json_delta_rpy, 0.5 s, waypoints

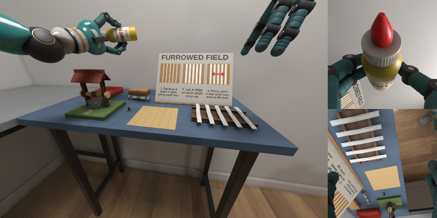R 435 -223 1011, 13 23 -96, -90 44 -1, 126, tips 0 -75 146, 12 74 147, -12 74 147. L 696 112 1070, 81 -54 24, -25 5 97, 36, tips 0 26 145, 12 -26 146, -12 -28 146. Base. Head -5 25. Camera 194 -8 989, 90 -8 -42, -9 -100 0

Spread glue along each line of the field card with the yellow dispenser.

{"right": {"position": {"x": -0.1, "y": 0.1, "z": -0.3}, "thumb": {"thumb_x": 0.0, "thumb_y": 0.1, "thumb_z": 0.0}, "index": {"index_x": 0.0, "index_y": -0.1, "index_z": 0.0}, "middle": {"middle_x": 0.0, "middle_y": -0.1, "middle_z": 0.0}}, "left": {"position": {"x": 20.4, "y": 112.3, "z": -38.1}, "rotation": {"roll": 41.2, "pitch": -14.4, "yaw": -7.8}, "grip": 0.17, "thumb": {"thumb_x": 0.0, "thumb_y": -11.8, "thumb_z": -3.4}, "index": {"index_x": 0.0, "index_y": 7.9, "index_z": -1.9}, "middle": {"middle_x": 0.0, "middle_y": 10.2, "middle_z": -2.0}}, "base": {"forward": -0.5, "left": -0.4, "turn_left": 0.0}, "head": {"pan": 0.4, "tilt": -0.1}}
